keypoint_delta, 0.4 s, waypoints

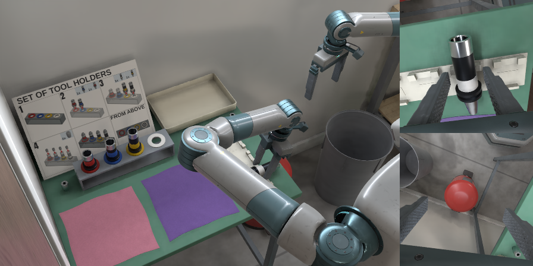R 430 1157 1178, 0 100 0, -77 0 -64, 128. L 224 1332 954, -20 97 -10, 44 0 -90, 56. Base. Camera 1366, 1 77 64, 100 -1 0

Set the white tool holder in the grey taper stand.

R500500500 L500500500483500535518500465
